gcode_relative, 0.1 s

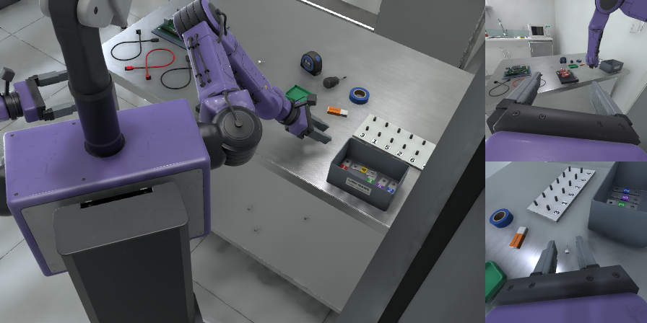R 298 -603 840, -23 -79 -57, -96 28 0, 38. L 441 53 1043, 19 -98 -7, -97 -18 -15, 94. Camera -596 -8 1913, 61 -24 -76, -32 -95 4

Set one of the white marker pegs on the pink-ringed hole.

T1 G91 G1 X-0.2 Y-0.6 Z-3.7
